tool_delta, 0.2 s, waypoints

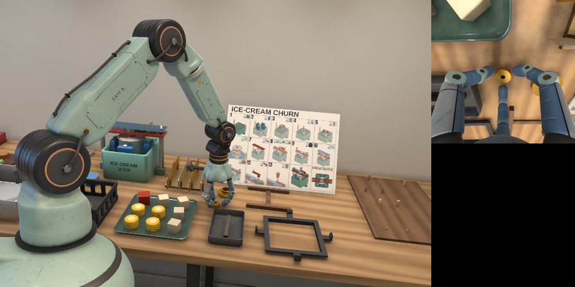R 35 657 1062, 0 100 0, 62 0 79, 38, tips 0 -27 146, 23 14 147, -23 13 146. Base. Camera 679, 2 39 92, 100 -5 0

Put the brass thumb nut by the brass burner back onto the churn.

R500500505500500501500t500501500i499499500m501500500 B499500500
